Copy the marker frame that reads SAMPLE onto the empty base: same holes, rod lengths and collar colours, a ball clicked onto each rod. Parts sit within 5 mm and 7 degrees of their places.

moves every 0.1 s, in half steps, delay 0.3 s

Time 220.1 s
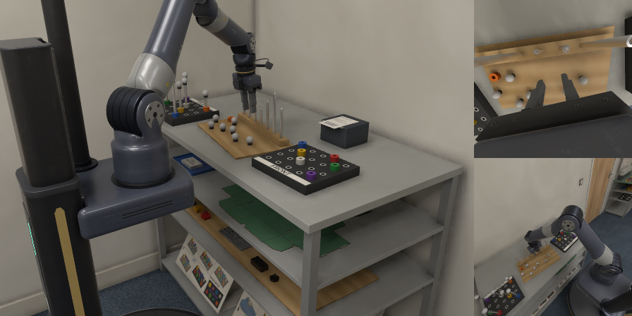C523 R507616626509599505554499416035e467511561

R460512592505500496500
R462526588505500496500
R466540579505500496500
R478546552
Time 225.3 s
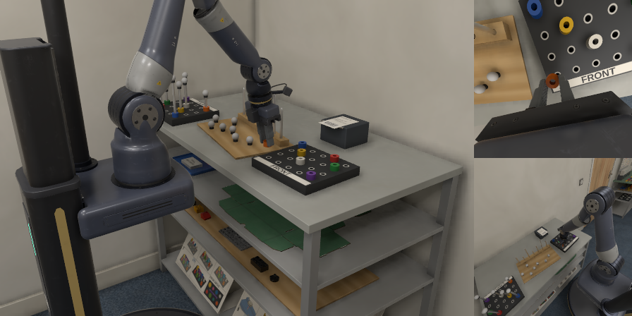C523 R521624562515598510554500416025e470497530

hold
hold
hold
R500500500
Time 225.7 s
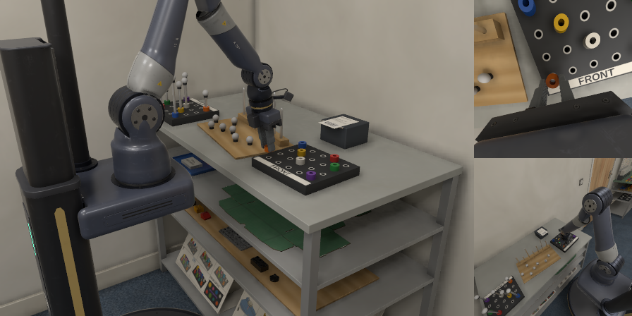C523 R521626560515598509554500416025e472498530

hold
R500500500
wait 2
R501510498
R499522497
R499526497
R500520500
R500512500
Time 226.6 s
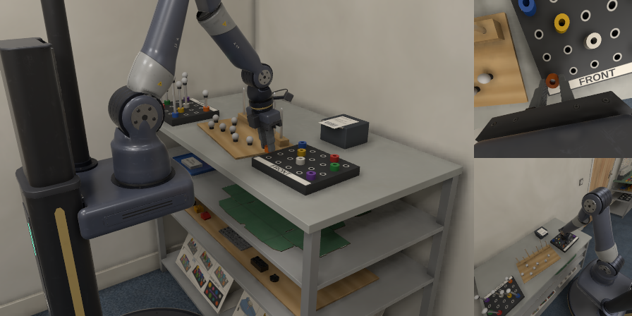C523 R521627561515598509554500416025e473499531

hold
hold
R499500497500500500510
hold
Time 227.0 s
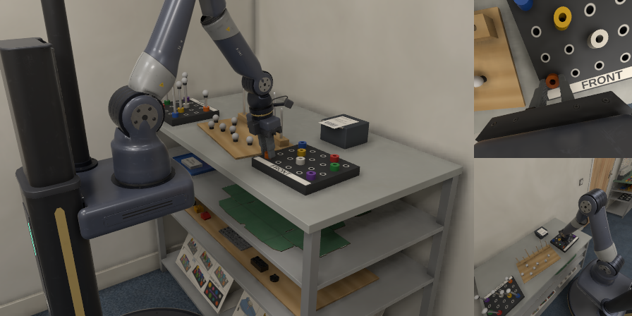C523 R521632561515598509554500416025e476501533

hold
hold
hold
hold
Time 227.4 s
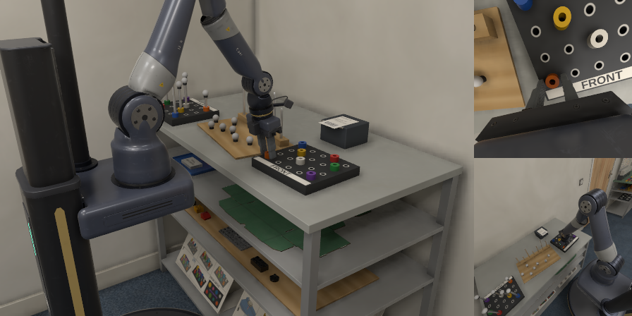C523 R521632560515598509554500416035e476501533

R499474502
R495450509
R483438534499500502500
R468442562497500505500
R457460584497500505500
R453480593497500505500
